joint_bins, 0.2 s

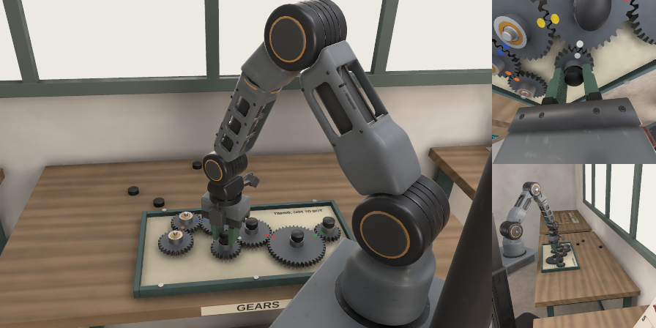R joints 5 33 123 -2 23 76, 429 -38 62, 0 -1 -100, -98 -18 0, 29. Torso joints 579. Base. Camera -56 577 710, 50 -70 -51, -81 -59 2

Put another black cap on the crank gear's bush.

128 128 128 128 128 128 114 128 128 128 128
